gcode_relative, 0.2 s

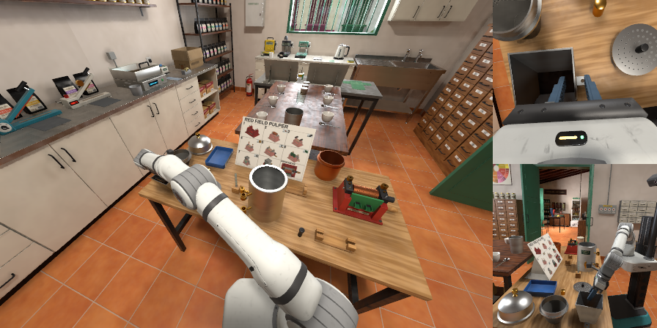R 609 537 73, 38 -17 -91, -41 -91 0, 36. Base. Camera 8 152 719, 75 2 -66, 2 -100 0

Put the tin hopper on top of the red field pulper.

G91 G1 X0.1 Y0.1 Z-0.4 A0.0 B0.0 C0.0 S0.0
